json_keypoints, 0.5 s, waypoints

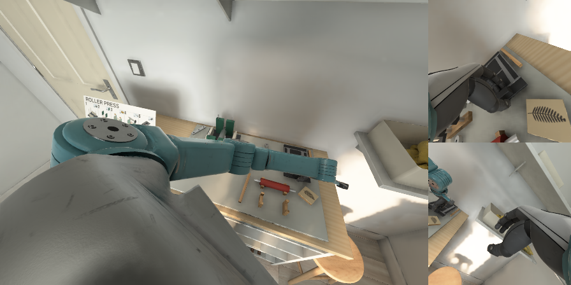R 449 -291 1183, 43 20 -88, 80 37 47, 40, tips 15 19 124, 24 74 126, 6 74 125. L 589 84 926, 0 0 -100, -84 -54 0, 30, tips 15 -24 124, 24 -69 126, 6 -69 125. Base. Head 51 47. Camera 79 62 1503, 43 53 -73, 78 -62 0
{"right": {"points": [397.9, -314.6, 1288.5, 425.2, -302.1, 1168.5, 473.3, -279.5, 1196.9], "thumb": [15.4, 19.0, 124.4], "index": [23.6, 74.3, 125.5], "middle": [6.1, 74.3, 125.2]}, "left": {"points": [589.3, 83.5, 1046.3, 568.4, 70.3, 926.3, 610.0, 97.1, 926.3], "thumb": [15.1, -24.4, 124.4], "index": [23.6, -68.6, 125.9], "middle": [6.2, -69.4, 125.3]}, "base": [0.0, 0.0, 0.000], "head": [0.897, 0.821]}

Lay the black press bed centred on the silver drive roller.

{"right": {"points": [397.8, -314.6, 1288.2, 425.2, -302.1, 1168.2, 473.2, -279.5, 1196.6], "thumb": [15.2, 18.4, 124.5], "middle": [6.0, 73.8, 125.4]}, "left": {"points": [589.3, 83.7, 1046.6, 576.5, 75.7, 926.6, 601.8, 92.0, 926.6], "thumb": [15.2, -32.8, 124.4], "index": [23.6, -56.3, 125.5], "middle": [6.2, -59.0, 125.4]}, "base": [0.2, -0.1, 0.000]}
